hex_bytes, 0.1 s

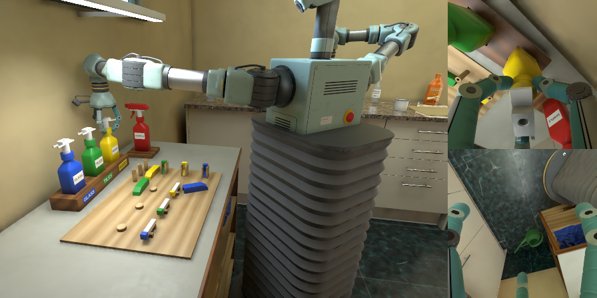R 493 182 1309, 0 100 0, -86 0 -51, 142, tips 0 -82 147, 71 41 147, -71 41 147. L -464 315 1010, 0 100 0, -89 0 47, 30, tips 0 23 146, 19 -11 146, -20 -12 146. Base. Camera 494, 1 36 93, 100 -2 0

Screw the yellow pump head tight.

8008008008008008000008008008008008008008008008008008008007FF80164CC788008258078257E28077DA7EA807800800800
